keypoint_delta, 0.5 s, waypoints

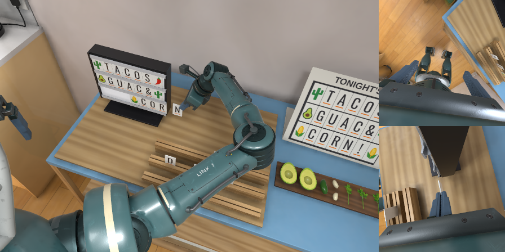R 24 693 616, -43 89 14, 30 0 95, 1. L -369 452 289, 0 100 0, 95 0 30, 110. Base. Camera 832, 5 80 60, 100 -7 0

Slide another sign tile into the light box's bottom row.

R486509505502500504499500495 L500500500 B500500500
